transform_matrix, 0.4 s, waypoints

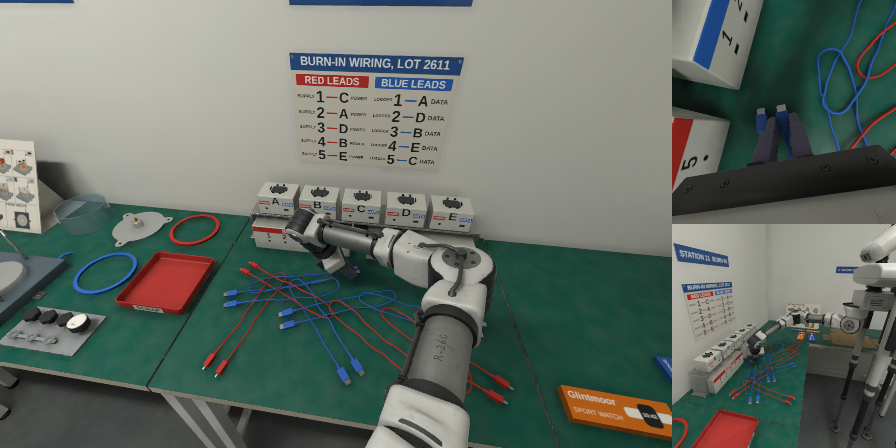R 821 43 36, 21 -49 -85, -92 -39 0, 16. Base. Head 7 39. Camera 256 11 657, 77 10 -63, 13 -99 0
matrix: 0.327 -0.922 0.209 0.821 -0.780 -0.388 -0.491 0.043 0.534 -0.002 -0.846 0.036; gripper: 0.016
base: 0.000 0.000 0.000
head: 0.126 0.675

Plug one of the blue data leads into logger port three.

matrix: 0.480 -0.816 0.321 0.815 -0.688 -0.578 -0.440 0.008 0.544 -0.010 -0.839 0.127; gripper: 0.000
